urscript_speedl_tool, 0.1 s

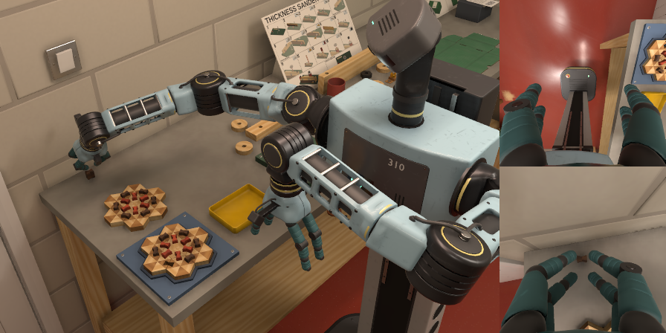R -482 916 1230, -34 79 51, 83 0 56, 16, tips 19 -16 131, 19 16 131, -19 16 131, -19 -16 131. L 46 756 738, 0 100 0, -70 0 71, 112, tips 19 66 131, 19 -66 131, -19 -66 131, -19 66 131. Base. Camera 1001, -2 61 79, 100 3 0

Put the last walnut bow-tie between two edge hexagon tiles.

speedl(in_tool([0.024, 0.004, 0.087, 0.05, 0.15, -0.05]), a=5) # right
rq_move(219) # right
set_thumb([0.000, 0.000, 0.000]) # right
set_index([0.000, 0.000, 0.000]) # right
set_middle([0.000, 0.000, 0.000]) # right
set_ring([0.000, 0.000, 0.000]) # right
speedl(in_tool([0.000, 0.000, 0.000, 0.00, 0.00, 0.00]), a=5) # left
rq_move(0) # left
set_thumb([0.000, 0.000, 0.000]) # left
set_index([0.000, 0.000, 0.000]) # left
set_middle([0.000, 0.000, 0.000]) # left
set_ring([0.000, 0.000, 0.000]) # left
set_base([0.000, 0.000, 0.00])
